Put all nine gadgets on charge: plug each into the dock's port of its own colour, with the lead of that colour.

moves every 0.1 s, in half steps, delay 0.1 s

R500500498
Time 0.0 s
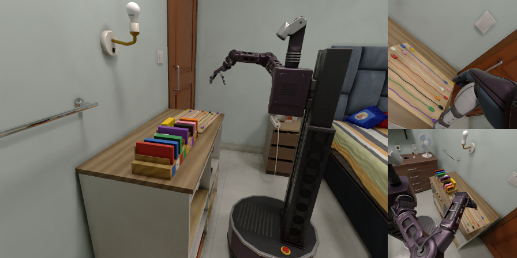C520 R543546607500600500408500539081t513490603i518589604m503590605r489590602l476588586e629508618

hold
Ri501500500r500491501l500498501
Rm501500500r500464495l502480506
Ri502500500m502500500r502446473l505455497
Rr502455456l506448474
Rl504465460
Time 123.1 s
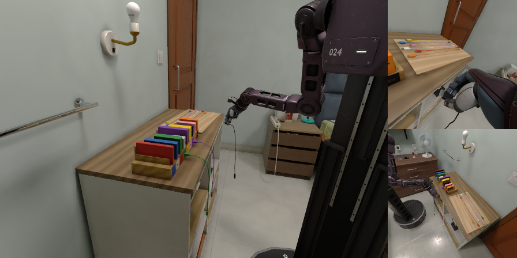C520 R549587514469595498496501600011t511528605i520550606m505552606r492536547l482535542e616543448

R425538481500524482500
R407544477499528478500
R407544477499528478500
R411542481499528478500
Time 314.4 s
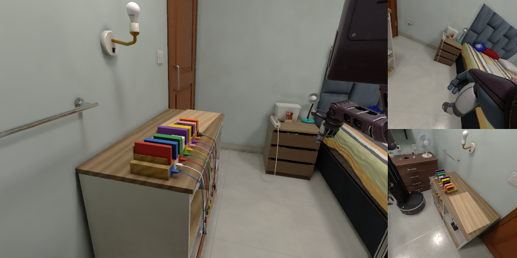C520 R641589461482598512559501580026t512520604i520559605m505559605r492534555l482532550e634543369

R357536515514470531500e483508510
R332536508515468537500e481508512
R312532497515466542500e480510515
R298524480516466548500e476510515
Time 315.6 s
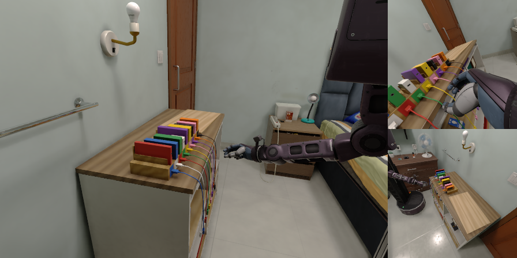C520 R534597438406534508510504599026t512520604i520559605m505559605r492534555l482532550e617549376

R457510413499508522500e477504513
R476512420500510516500e479502511
R494514430503510510500e481502510
R505516443505510505500e483502508
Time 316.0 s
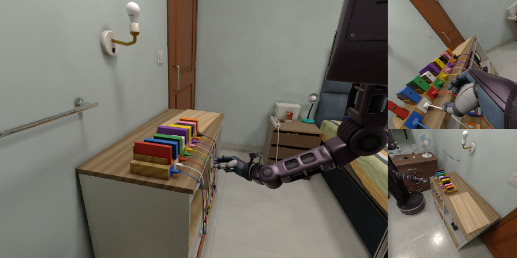C520 R524599419402517514516508598026t512520604i520559605m505559605r492534555l482532550e612550378

R512514452504510502500e485500508
R517512462506510499500e487500506
R519510472508508499500e489500505
R517508478506506499500e492502503
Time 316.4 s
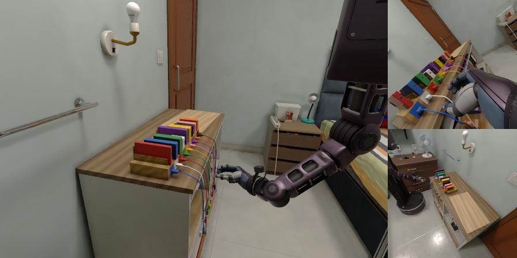C520 R526601409404514522523504597026t512520604i520559605m505559605r492534555l482532550e609550380

R512504486504506498500e494500503
R507502493504504498500e496500502
hold
hold
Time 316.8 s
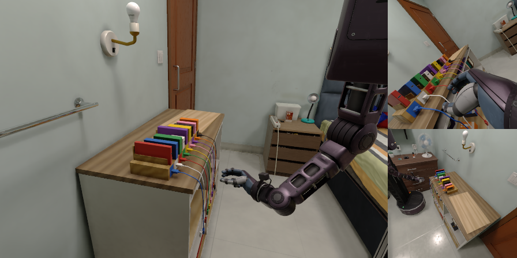C520 R530603406405514527527500596026t512520604i520559605m505559605r492534555l482532550e608550380

hold
R498504498
R498510498e500510500
R498518498e502520502
R500526500e504528502
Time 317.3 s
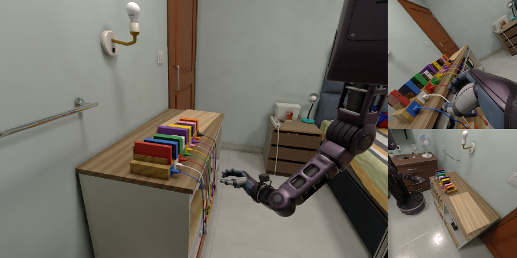C520 R530604406405514527527500596026t512520604i520559605m505559605r492534555l482532550e607551380

R500532500e502534500
R498540498e500538498
R498548498e494542499
R498552500e488542497
